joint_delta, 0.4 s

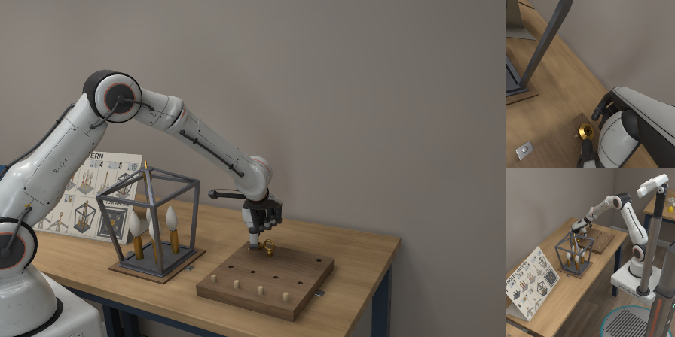R joints 15 40 93 46 40 -106, 725 -54 20, 1 1 -100, 81 58 1, 29, tips 23 32 156, 23 102 157, 9 62 106, -14 57 94, -31 56 84. Torso joints 576. Base. Camera -231 -965 680, 69 65 -31, 67 -74 -6

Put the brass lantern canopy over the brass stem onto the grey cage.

R498508497509494494501t501500500i500500500m501500500r500500501l500500500 B500500500
